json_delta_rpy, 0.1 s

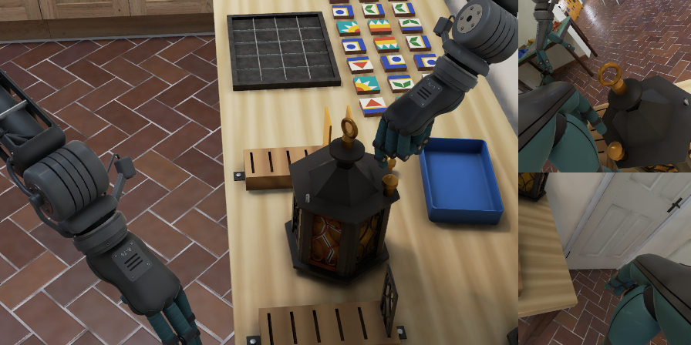R 265 -260 1005, 1 0 -100, 99 17 1, 96, tips 15 -12 123, 21 106 124, 4 106 125, -13 107 122. L 277 184 1038, 1 0 -100, 20 98 0, 31, tips 15 -15 124, 15 -79 126, 7 -43 74, -10 -40 66. Base. Camera 733 -498 1752, -55 47 -69, 65 76 0

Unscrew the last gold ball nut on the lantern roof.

{"left": {"position": {"x": 0.1, "y": -2.7, "z": -4.5}, "grip": 0.33}}
